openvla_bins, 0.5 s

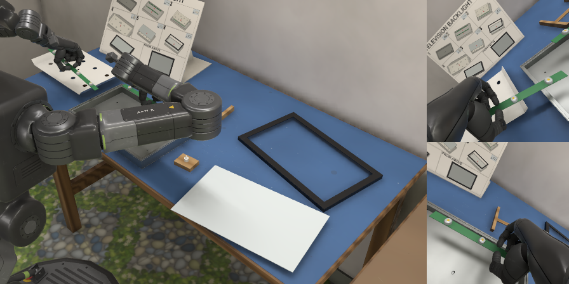R -188 -118 1555, -9 71 70, 70 -46 55, 2, tips 18 34 106, 19 58 107, 6 44 66, -10 42 59, -21 41 53. L -478 -246 1683, 0 78 63, -70 45 -56, 2, tips 18 -34 106, 19 -58 108, 6 -44 66, -10 -41 59, -21 -41 54. Base. Camera 971, 0 -78 -63

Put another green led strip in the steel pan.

129 128 128 128 128 128 0 128 128 128 128 128 128 128 128 128 128 128 128 128 128 128 129 128 127 128 128 128 0 128 128 128 128 128 128 128 128 128 128 128 128 128 128 128 134 172 129
